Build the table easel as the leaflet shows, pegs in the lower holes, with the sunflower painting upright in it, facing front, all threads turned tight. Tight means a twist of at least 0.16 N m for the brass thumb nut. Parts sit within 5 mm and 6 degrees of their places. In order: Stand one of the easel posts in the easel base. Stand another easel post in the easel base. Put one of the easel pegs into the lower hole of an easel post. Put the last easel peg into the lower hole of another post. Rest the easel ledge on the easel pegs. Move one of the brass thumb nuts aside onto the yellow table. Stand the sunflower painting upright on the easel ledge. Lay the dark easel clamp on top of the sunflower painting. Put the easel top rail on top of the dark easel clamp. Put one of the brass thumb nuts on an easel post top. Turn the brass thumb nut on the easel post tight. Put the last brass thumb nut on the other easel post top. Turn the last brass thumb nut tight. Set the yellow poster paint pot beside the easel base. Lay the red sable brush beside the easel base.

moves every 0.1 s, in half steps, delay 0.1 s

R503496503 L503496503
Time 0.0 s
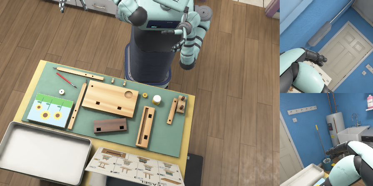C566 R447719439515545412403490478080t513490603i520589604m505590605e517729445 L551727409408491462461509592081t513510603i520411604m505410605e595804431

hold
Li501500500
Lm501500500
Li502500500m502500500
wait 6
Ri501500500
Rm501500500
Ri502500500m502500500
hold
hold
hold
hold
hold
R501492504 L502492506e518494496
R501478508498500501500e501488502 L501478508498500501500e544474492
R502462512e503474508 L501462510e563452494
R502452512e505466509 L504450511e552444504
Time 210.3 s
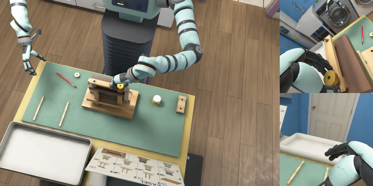C566 R401776398553579469465487407079t513493604i520585605m505585605e377722503 L500751364501600500594499533033t512484605i520438605m505438605e582734401

L500498502500392500500
L500496502498392500500
L500496502498390500500
L502496502498390502500
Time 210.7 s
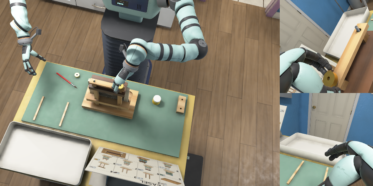C566 R401776398553579469465487407079t513493604i520585605m505585605e377722503 L500751364501600501530499596035t512485605i520437605m505437605e580723400

L502496502498390500500
L502496502500390498500
L502496502500390498500
L502494502500412498500t500494500i500505500m500505500
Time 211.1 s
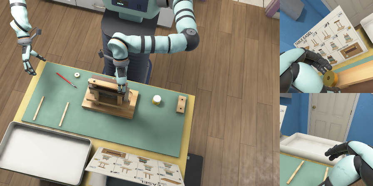C566 R401776398553579469465487407079t513493604i520585605m505585605e377722503 L500751364500600501459499591035t512485605i520437605m505437605e564706402

L502492502500452498500
L505496503500502500500t500494500i500505500m500505500
L505498503500554500500t500495500i499505500m500505500e547544482
L505498503500586500500t501493498i499503499m500504498
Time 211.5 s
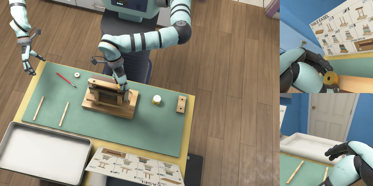C566 R400776398554579469465487407079t513493604i520585605m505585605e377722503 L499751364501600500465500594023t513479605i520443605m505443606e563706402

L505498503500596502500t502483495i499508498m500508497
L503498504502598502500t502476491i499511496m500510495
L502496502500598500500t501478492m500509496
L502496502500598502500i498512496m499511496
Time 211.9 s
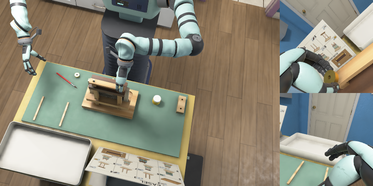C566 R401776398553579469465487407079t513493604i520585605m505585605e377722503 L500751364501600501528499596020t514476604i521444605m506444604e578721400

L503496504500598502500i498511497m499510497
L504496501500598502500t500480493
L504496501500598502500t500482494i498510498m500509497e500550502
L502496502500598502500t500483495m500508497
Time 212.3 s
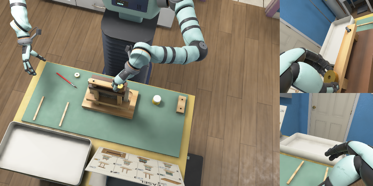C566 R401776398553579469465487407079t513493604i520585605m505585605e377722503 L500751364501600500585499552020t513476604i520444605m505444605e584733401

L502498502500596502500t500485495i498509497
L502498502500596502500t499486496i499508498m501507498
L502496502500598500500t499488496i499507498m501506498
L502496502500596500500m501505498
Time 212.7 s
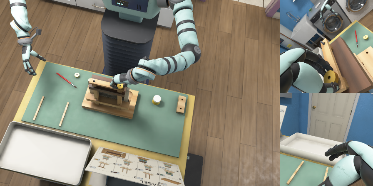C566 R401776398553579469465487407079t513493604i520585605m505585605e377722503 L500751364500600500596500472021t513477604i520444605m505444605e574735400

L500496502500596500500t499488497
L501496504500576500500t500494499i500503499m500503499
L503496504498540498500t501500500i501500500m499500500
L505496503498488498500t500501500i500499500m500499500
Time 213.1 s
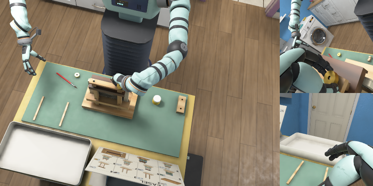C566 R400776398554579469465487407079t513493604i520585605m505585605e377722503 L500751364500600501575501434022t513478604i520443605m505443605e560728399

L505496503500434498500t500501500i500498500m500498500
L507498503500402498500t500501500i499497500m500498500e584542504
L507498503500390500500t501502500i500497500m500497500
L503496504498388500500t500505500i500495500m500495500
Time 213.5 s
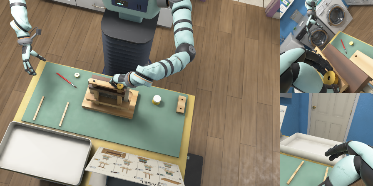C566 R401776398553579469465487407079t513493604i520585605m505585605e377722503 L500751364501600501600499491027t513480604i520440605m505441605e576735400

L498496502498390500500i500497500
L498498502498390502500e534476506
L500498502498390502500
L502496502498392500500m500501500
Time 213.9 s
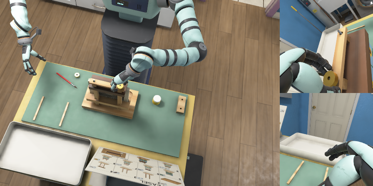C566 R401776398553579469465487407079t513493604i520585605m505585605e377722503 L500751364501600501573499568035t512484604i520437605m505436605e584729401

L502496502500392500500m500501500
L502496502498390500500
L500496502498390500500
L500496502500390500500
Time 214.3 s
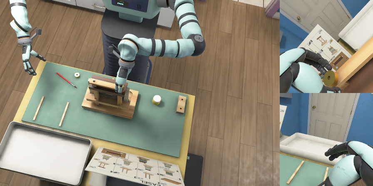C566 R401776398553579469465487407079t513493604i520585605m505585605e377722503 L500751364500600501499499600034t512484604i520437605m505437605e574715400

L502496502500390498500
L504494501497412496500t500495500i500505500m500505500
L502492502498450498500
L503494504500502500500i500505500m500505500e500508498
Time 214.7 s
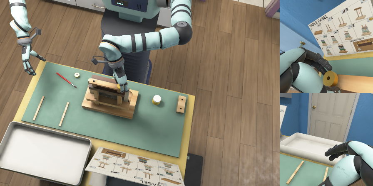C566 R400776398554579469465487407079t513493604i520585605m505585605e377722503 L499751364500600500441500580028t512481604i520441605m505441605e558702404

L505496503502556500500t500496500i500505500m500505500
L507498503502588500500t500496500m500501500
L505498503500596502500t501492498i499504499m500504498
L503498504500596502500t502482494i499508497m500508496
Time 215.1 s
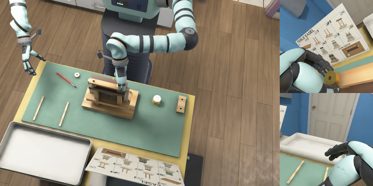C566 R401776398553579469465487407079t513493604i520585605m505585605e377722503 L500751364500600501492499600023t513479605i520443606m505443605e572714400

L502498502500596500500t502478492i498511496m500510495
L502498502500598502500t501481494m500509497
L503498504500598502500t500480494i498512497m499510497
L502498502500598502500t500480493
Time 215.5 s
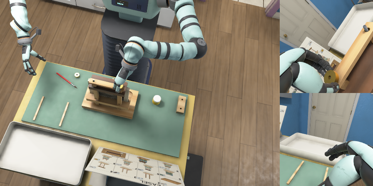C566 R401776398553579469465487407079t513493604i520585605m505585605e377722503 L500751364501600501568499573020t513477604i520444605m505445605e583727401

L502498502500596502500t500481494e500550502
L502498502500596502500t500483495i499510497m500508497
L502498502500598502500t500485496i499509498
L502498502500596502500t500487496i499508498m501506498
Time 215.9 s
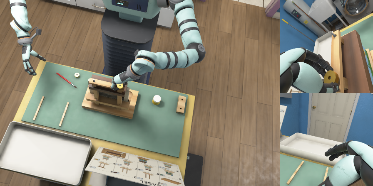C566 R401776398553579469465487407079t513493604i520585605m505585605e377722503 L500751364501600500598499518020t513477604i520444605m504445605e581735400

L502498502500596500500t500488497i499507498
L502498502500596500500t500489497i499506498m501505498
L502498502500596500500t500490497
L503496504500576500500m500504499
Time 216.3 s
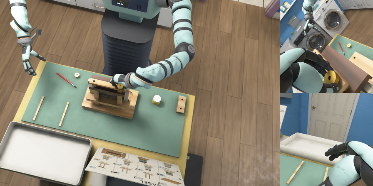C566 R401776398553579469465487407079t513493604i520585605m505585605e377722503 L500751364500600501581501442021t513478604i520444605m506444605e565731399

L503496504498536500500
L503496504498508498500t500486496i499507498m500506498
Lt500485496i499508498m500507497
hold
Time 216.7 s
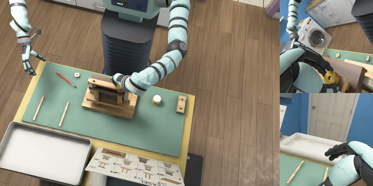C566 R401776398553579469465487407079t513493604i520585605m505585605e377722503 L500751364500600500576500434021t512478604i520444605m506444605e560728399

Lt501485496
hold
Lt501489497i499506498m500505498
L503496504500504500500t500496499i500502499m500502499
L505496503500498500500t500501500i500499500m500499500
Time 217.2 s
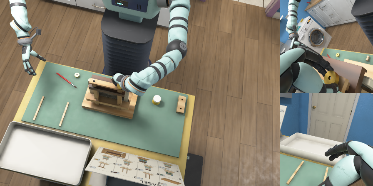C566 R401776398553579469465487407079t513493604i520585605m505585605e377722503 L500751364500600500575500434022t512478604i521444605m506444605e560728399

L505496503500458500500t500501500i500499500m500499500
L503498504500414500500t500502500i500498500m500498500
L505498503500394500500t500502500i500497500m500497500e587540505
L505496503498390500500t501504500i500494500m500495500
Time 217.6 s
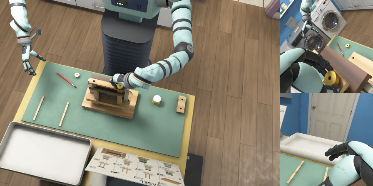C566 R401776398553579469465487407079t513493604i520585605m505585605e377722503 L500751364502600500598498481026t512481604i521442605m506442605e574734399

L502496502498390502500m500495500
L500496502498390502500i499497500
L499498504498390502500e523468504
L500496502498392502500
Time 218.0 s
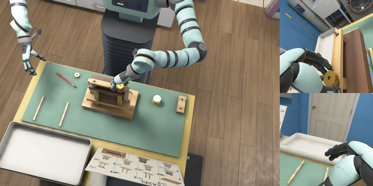C566 R401776398553579469465487407079t513493604i520585605m505585605e377722503 L500751364501600500573499568034t513484604i520437605m506437605e584730401

L502496502500392502500
L502496502500390500500
L500496502498390500500
L500496502498390498500
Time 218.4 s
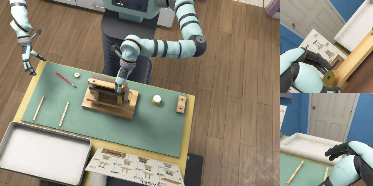C566 R401776398553579469465487407079t513493604i520585605m505585605e377722503 L500751364500600501509499600035t513484604i520437605m506437605e576716400

L502496502500390498500
L502494502500398498500t500498500i500502500m500503500
L502494502500432498500t500495500i500504500m500505500
Li500504500
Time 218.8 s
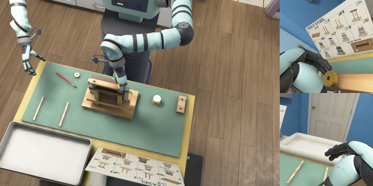C566 R400776398554579469465487407079t513493604i520585605m505585605e377722503 L499751364500600500443500582031t513482604i520439605m506439605e559702403

L505498503500530500500t500496500i500504500m500505500e524528489
L505498503500574502500t500497500i500504500m500505500
L507498503500592502500t500497500i500504500m499500500
L505498503500598500500t500496499i500501499m500502499
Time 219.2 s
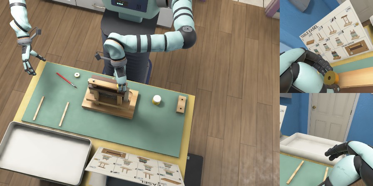C566 R401776398553579469465487407079t513493604i520585605m505585605e377722503 L500751364500600500482500598024t513479604i520443605m505443605e570712401

L501498504500598500500t501486496i499506498m500506497
L500498502500598500500t501477492i499510497m500511496
L502496502500598502500t501476491i499512497m499512495
L504496501500598502500t501476491i498513496m499513495
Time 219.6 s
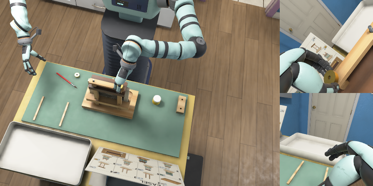C566 R401776398553579469465487407079t513493604i520585605m505585605e377722503 L500751364501600500553499585020t513476604i520443605m505444605e582725400

L504496501500598502500e513552504
L502496502502598502500t501478492
L502496502502596502500t501479493i499511497m500511496
L502496502500596502500t501481494m500510497
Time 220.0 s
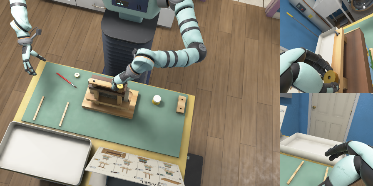C566 R401776398553579469465487407079t513493604i520585605m505585605e377722503 L500751364501600501596499527020t513477604i520444605m504444605e582734401

L502496502500598502500t500482494i499510498m501509497
L503496504500596500500t500483495i499509498
L501496504500596500500t500485495i499508498m501508497
L500496502500590500500t500489497i499506498m500506498
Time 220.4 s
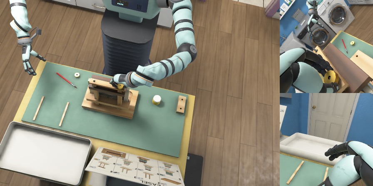C566 R401776398553579469465487407079t513493604i520585605m505585605e377722503 L500751364500600501585500448021t513477604i520444605m506444605e568732399

L502496502498560500500t500496499i499502499m499502499
L503496504498518498500t501500500i500499500m499500500
L505496505500460498500t500501500i500498500m500499500
L507498503500412498500t500501500i500498500m500498500
